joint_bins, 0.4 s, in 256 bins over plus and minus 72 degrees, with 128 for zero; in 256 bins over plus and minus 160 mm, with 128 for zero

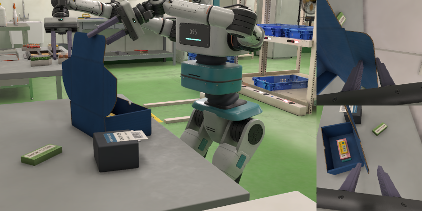R joints 109 25 -104 37 -48 80 -54, 675 -181 269, 22 51 -83, 91 -41 -1, 46. L joints 107 38 -87 100 59 -56 -25, 656 76 349, 83 -32 -46, 49 2 87, 36. Torso joints 297. Base. Camera 1236 1295 473, -55 -79 -26, -82 57 0

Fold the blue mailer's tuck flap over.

128 128 128 128 128 128 128 92 125 132 126 138 110 131 138 78 128 128 128 128
